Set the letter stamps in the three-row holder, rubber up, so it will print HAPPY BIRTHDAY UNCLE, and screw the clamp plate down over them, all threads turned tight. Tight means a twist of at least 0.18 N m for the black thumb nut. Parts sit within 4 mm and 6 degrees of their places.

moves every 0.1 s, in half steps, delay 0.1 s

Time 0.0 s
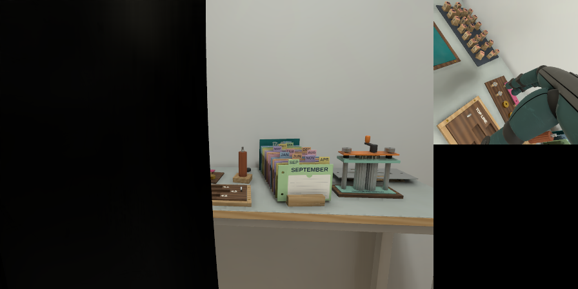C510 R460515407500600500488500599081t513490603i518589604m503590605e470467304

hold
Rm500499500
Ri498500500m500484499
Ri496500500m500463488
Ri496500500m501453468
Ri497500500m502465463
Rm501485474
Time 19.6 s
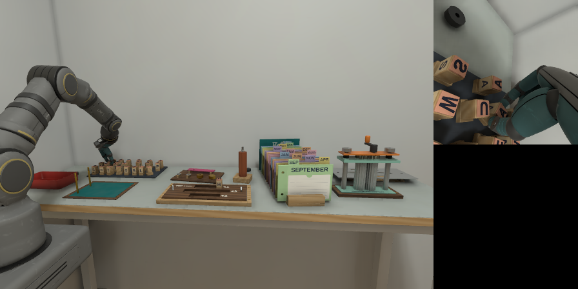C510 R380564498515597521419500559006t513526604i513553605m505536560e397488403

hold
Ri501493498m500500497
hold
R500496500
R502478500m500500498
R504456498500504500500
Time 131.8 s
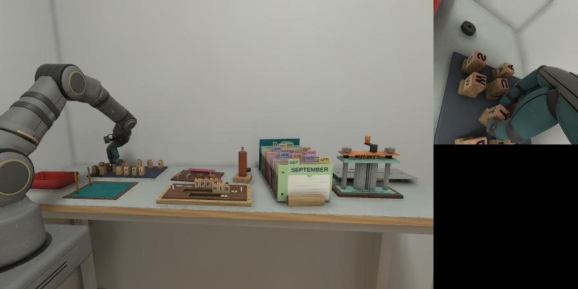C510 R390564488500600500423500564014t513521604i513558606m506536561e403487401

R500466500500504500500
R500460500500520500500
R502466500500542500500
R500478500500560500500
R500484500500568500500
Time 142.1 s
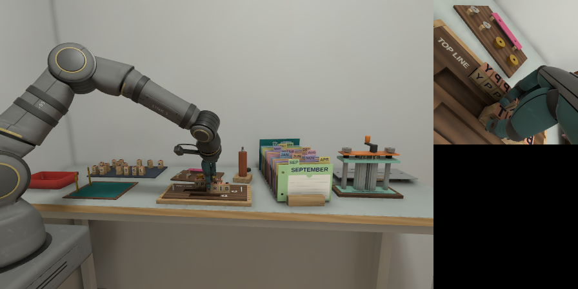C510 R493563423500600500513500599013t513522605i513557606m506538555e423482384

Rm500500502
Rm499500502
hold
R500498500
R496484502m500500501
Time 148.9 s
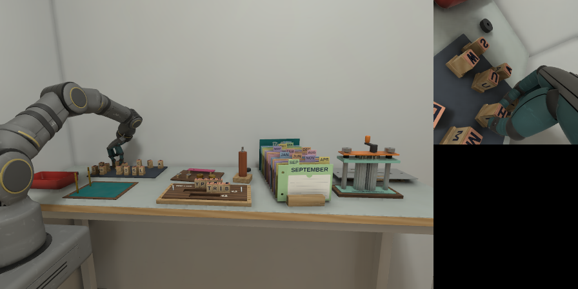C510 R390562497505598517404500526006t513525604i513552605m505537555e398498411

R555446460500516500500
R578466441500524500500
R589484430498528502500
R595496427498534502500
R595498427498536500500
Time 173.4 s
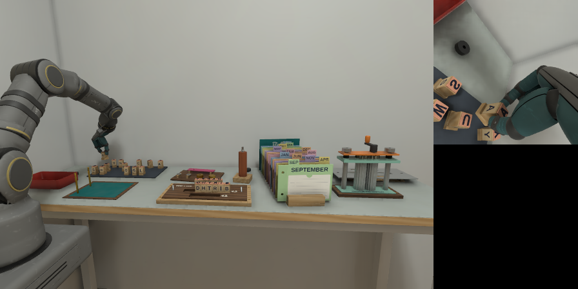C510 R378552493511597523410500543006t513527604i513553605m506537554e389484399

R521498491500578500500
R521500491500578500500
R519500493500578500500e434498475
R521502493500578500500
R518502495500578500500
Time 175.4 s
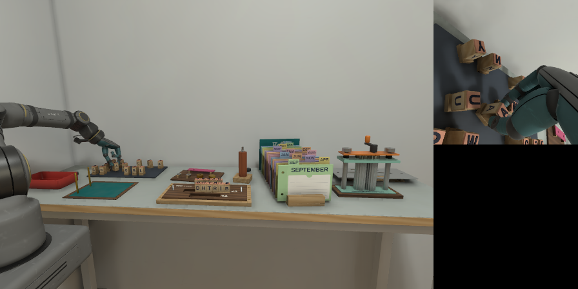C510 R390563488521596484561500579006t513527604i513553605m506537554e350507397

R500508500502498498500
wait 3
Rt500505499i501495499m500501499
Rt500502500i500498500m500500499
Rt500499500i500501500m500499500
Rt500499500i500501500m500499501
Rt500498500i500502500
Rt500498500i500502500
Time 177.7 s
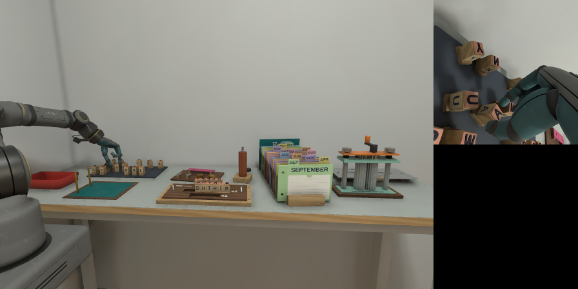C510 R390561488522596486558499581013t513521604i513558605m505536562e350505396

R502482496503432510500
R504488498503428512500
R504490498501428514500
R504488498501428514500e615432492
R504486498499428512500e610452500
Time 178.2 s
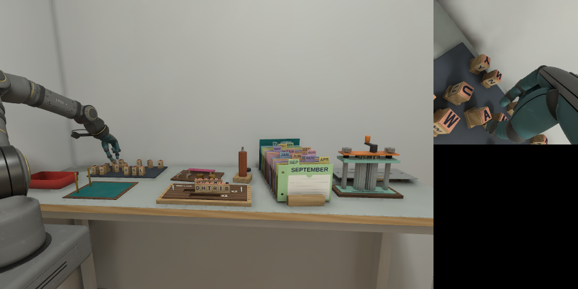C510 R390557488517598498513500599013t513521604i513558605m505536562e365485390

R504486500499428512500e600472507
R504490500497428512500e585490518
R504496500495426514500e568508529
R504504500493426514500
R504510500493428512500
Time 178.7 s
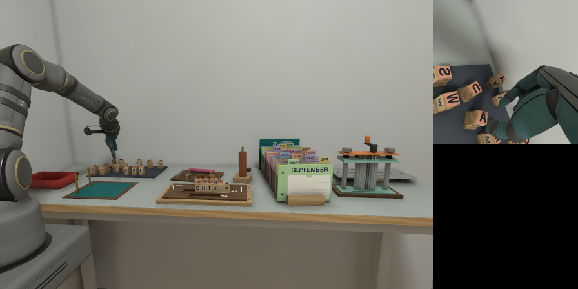C510 R390554488508600503456500590013t513521604i513558605m505536562e386479393

R504514500493438510500
R504512500494452506500
R502508500496472504500
hold
hold
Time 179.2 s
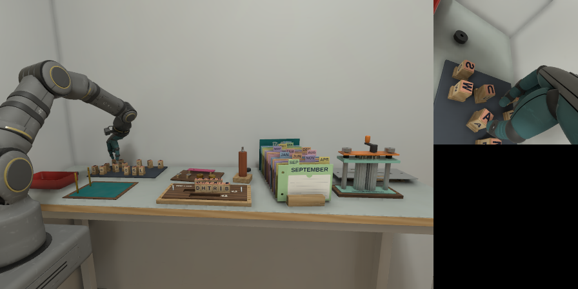C510 R391556488500600500422500562013t513521604i513558605m505536562e394486402

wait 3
R500500500
hold
hold
R500516500500498500500
R500532500
R500540500
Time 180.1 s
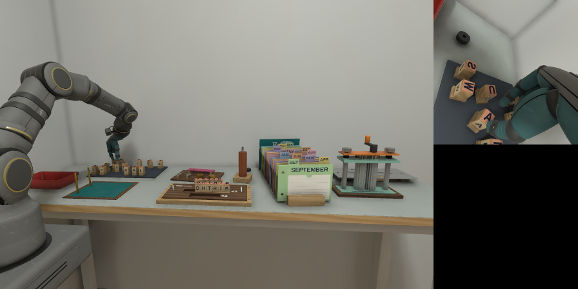C510 R391557488500600500421500561013t513521604i513558605m505536562e394487402

R502532500
R502520500
R502508500
hold
hold
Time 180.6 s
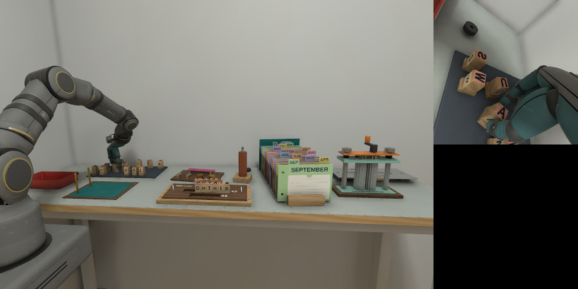C510 R390564488500600500421500561013t513521604i513558605m505536562e395489404

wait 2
Rt500505500i500494500
hold
Rt500505500i500494500
Rt500505500i501494500
Rt500503499i500496499
Rt501507498i501492497m500500498
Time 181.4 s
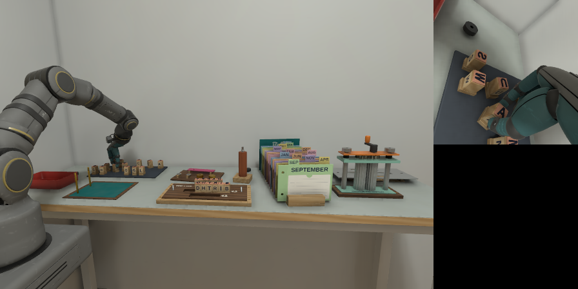C510 R390564488500600500421500561007t513525605i513553606m505536562e395489404

Rm500500497
Rt501509498i502491498
Rm500500497
hold
Ri501491497m500500497
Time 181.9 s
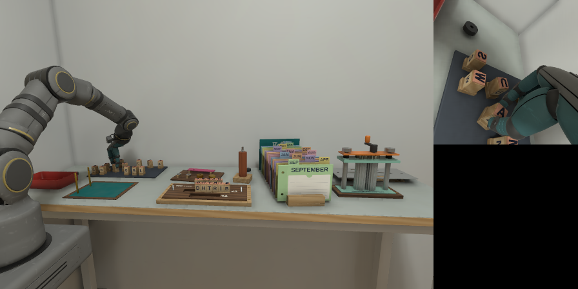C510 R390564488500600500421500561006t513526605i514552606m505536559e395489404

hold
R502484498
R504456498m500500498
R521440485500504500500
R551442463500512500500
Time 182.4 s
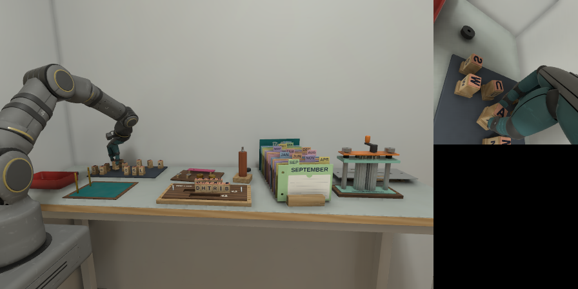C510 R391559488500600500421500561006t513525605i513551606m505536555e395488403

R580458442500520500500m500501499
R595478431500524500500
R601492427498528500500
R602498425498532500500e512468451
R604500425498536500500
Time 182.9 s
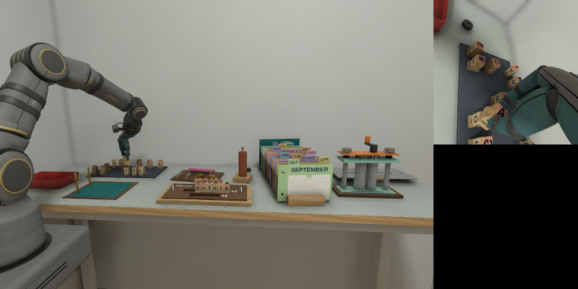C510 R410552474500600500433500574006t513525605i513551606m505537554e398478392

R604500423500538500500
R604500425500540500500
R604500425500540500500
R604500425498540500500
R604500425498540500500
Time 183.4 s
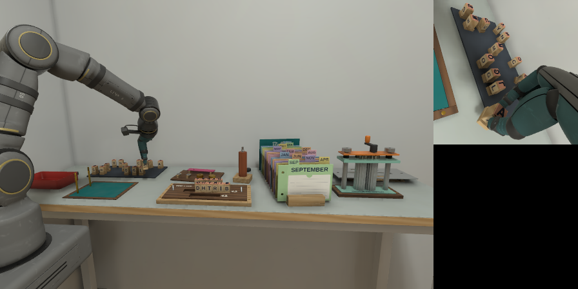C510 R434553457500600501459499591006t513525605i513551606m505537554e401473381

R604498425498540500500
R604500425498540500500
R602500425500538500500
R602500425500536498500
R602502425504534498500
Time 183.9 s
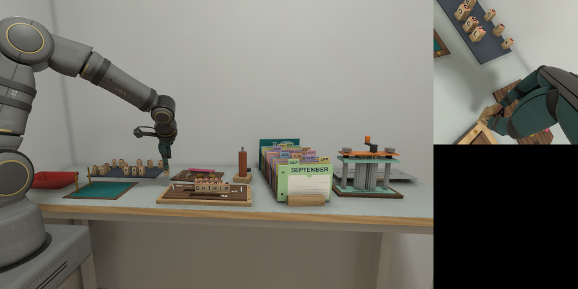C510 R458553439499600500490499599006t513525605i513551606m505537554e405471375

R602508425512530499500
R585522436520524499500
R557544454528518498500e537516517
R530548476524512498500e529516516
R513530491
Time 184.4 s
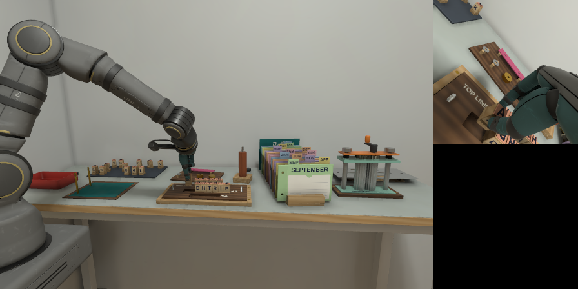C510 R477558425501599515510485598006t513525605i513551606m505537554e412473376

hold
hold
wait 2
R504502500500504500500
R508504501500506500500
R510508501
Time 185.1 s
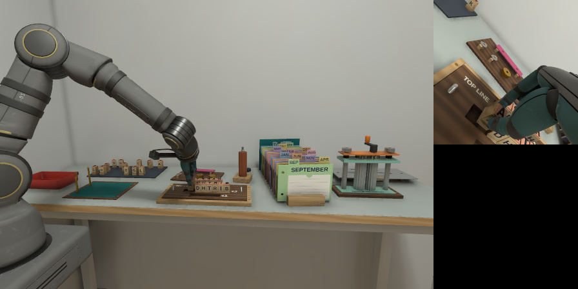C510 R478560425502598518512482598006t513525605i513551606m505537554e414474377

R506508498498502500500t502509498i500492498
R502506496496500500500
R500502496490500499500
R502504502484500501500
R503506508478500502500
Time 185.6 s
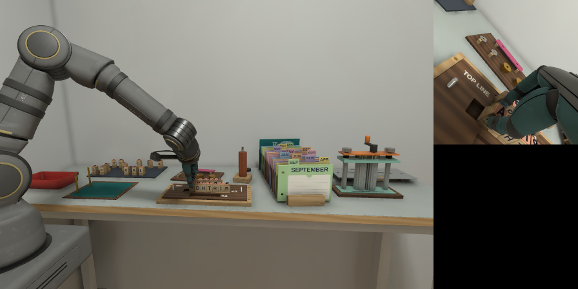C510 R479562424502599515514484598006t514526605i513552606m505537554e414475378

R503510510478500502500
R503510510480500503500
hold
R502502504494502500500
hold
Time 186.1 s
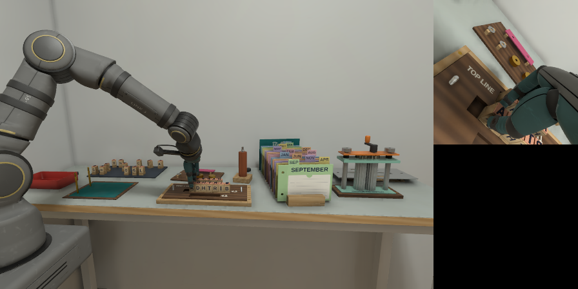C510 R479563425500600500514500599006t514526605i513552606m505537554e414476382

hold
Rt499509497i501491497
Rt499507498i501494498
Rt500502499i500498499
Rt501500500i500501500
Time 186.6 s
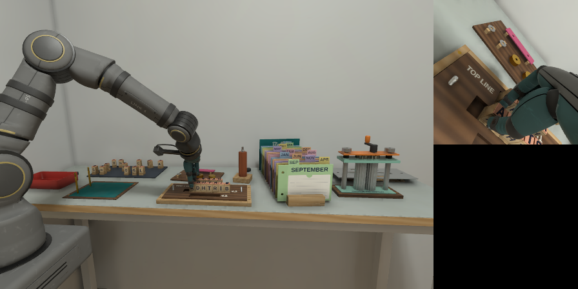C510 R479563425501600500515500599007t514525605i513551606m505537554e414476382

R500500500t501499500i500501500
Rt500498500i500502500
Rt500498500i500503500
Rt500496500i500505500m500500501
Rt499499500i499503500m500498503
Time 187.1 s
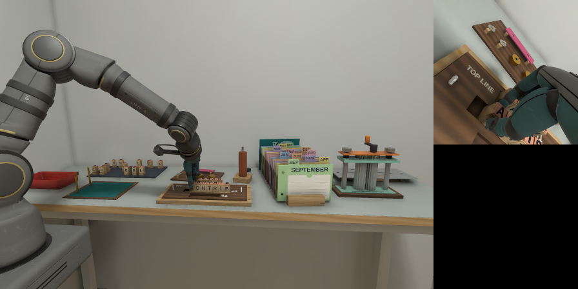C510 R479563425501600500515500599010t514523605i513554606m505537554e414476382

Ri500501500m500498504
Rm500500505
Rm500501504
Rm500501504
R500500500m500500502
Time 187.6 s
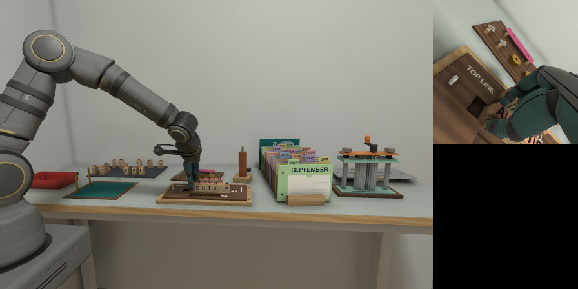C510 R479563425501600500515500599012t513522605i513557606m505536559e414476382

Rm500500502
R500494500
R496470504
R485446513500502502500
R459446535500508504500
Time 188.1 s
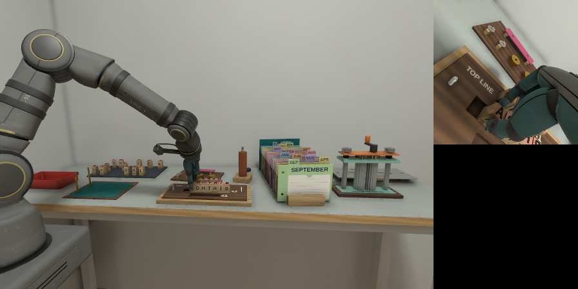C510 R479562425501600500515500599012t513522605i513557606m505536562e413475381

R432462559500516504500
R410482576502522506500
R404492581504524506500
R402498581504528506500
R402498581503530508500
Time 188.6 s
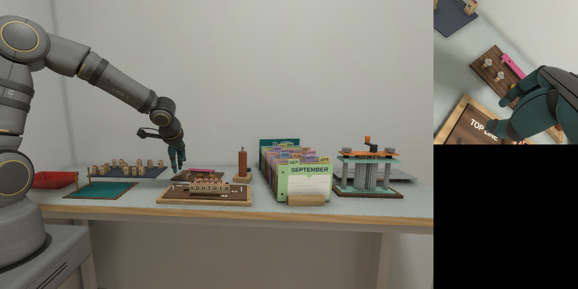C510 R464554438497600500527500596012t513522605i513557606m505536562e403471374

R402498583503532508500
R404500581505532508500
R404500581505534508500e452506525
R404500581505536508500
R402500583505538508500
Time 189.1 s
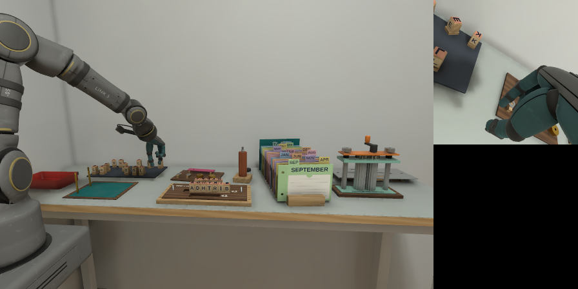C510 R441554457492600504550500587012t513522605i513557606m505536562e395470374

R400498583507538509500
R400498581509536509500
R400498581510536507500
R400500581508534507500
R402500581508534507500
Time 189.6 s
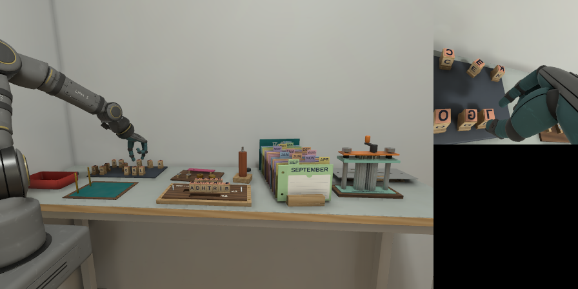C510 R418554476488599512573500568012t513522605i513557606m505536562e374478385

R402500579508532507500
R402502579508530505500
R402502579508526505500
R406502578506522502500
R419506568506518502500
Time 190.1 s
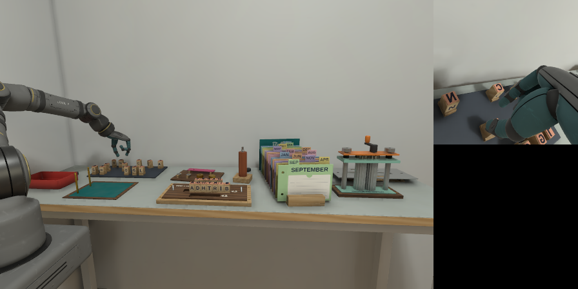C510 R395554495489597520588500548012t513522605i513557606m505536562e357496396

R436510554504514502500
R464508532
R485504513
hold
hold
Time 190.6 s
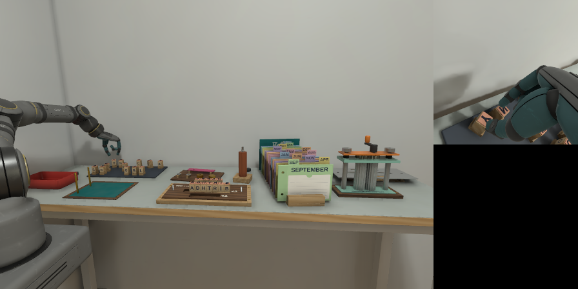C510 R382556505490597523592500539012t513522605i513557606m505536562e357508403

hold
hold
hold
R504496500
hold
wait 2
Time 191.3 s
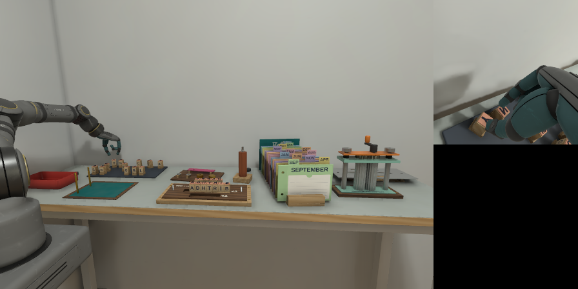C510 R382555506490597524592500539012t513522605i513557606m505536562e357508403

R500510506t500499500i500501500
R497520512
R497530512
R497532508
R500532504
R500528502
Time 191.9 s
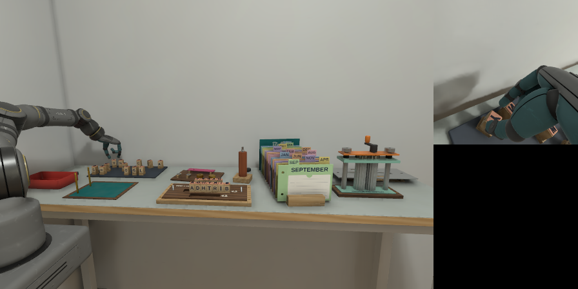C510 R381560507490597524592500539014t513521605i513558606m505536562e357511405

R502518500i500500499
hold
hold
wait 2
Rt500506500i500497501
hold
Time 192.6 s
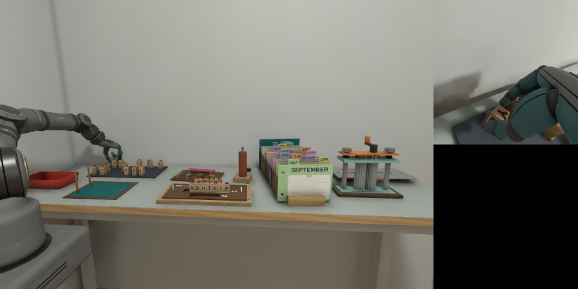C510 R381564508490597524592500539014t513521605i513558605m505536562e357512406

Rt500506500i500495500
Rt499506500i500493500
Rt500502499i500497499
Rt500506498i500494498m500500499
Rt501509497i501492497m500500497
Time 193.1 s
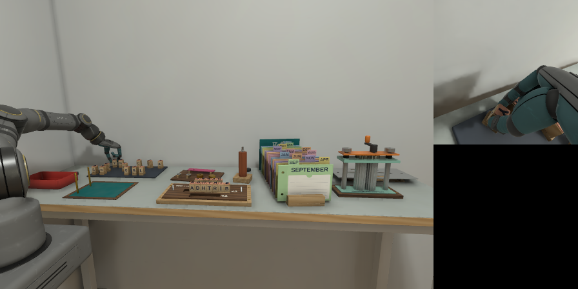C510 R381564508490597524592500539006t513526605i513554606m505536562e357512406

hold
Rm500500497
Ri501492498m500500497
hold
hold
R502478500m500500497
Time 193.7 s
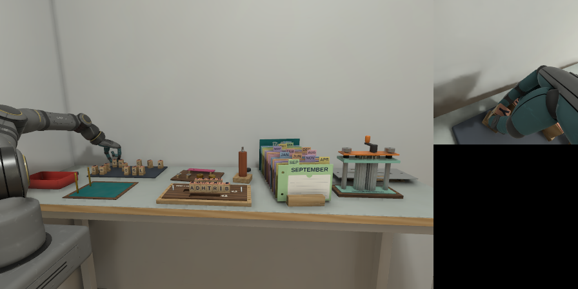C510 R381564508490597524592500539005t513527605i513553605m506537557e357512406

R502456498500498500500
R507438486500486500500e495460480
R514438475500470500500e495438462
R518454467500450500500m500501499e505418452
R520476467500436500500
